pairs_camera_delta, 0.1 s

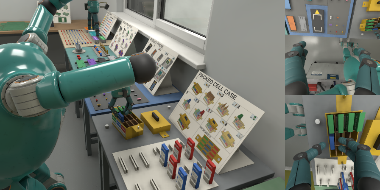R -100 81 1117, -3 88 47, 86 -21 47, 31, tips 0 -26 145, 12 23 147, -12 23 146. L -253 -341 1251, -4 89 46, 38 44 -81, 126, tips 0 75 145, 12 -74 147, -12 -74 147. Base. Camera 696, 5 -88 -46

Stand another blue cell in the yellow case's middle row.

R: position x=+8 y=-7 z=-12 rotation rx=-0.1 ry=+1.0 rz=+0.5 grip=+8 thumb thumb_x=+0 thumb_y=-3 thumb_z=+0 index index_x=+0 index_y=+6 index_z=+0 middle middle_x=+0 middle_y=+5 middle_z=+0 | L: position x=+0 y=+0 z=+0
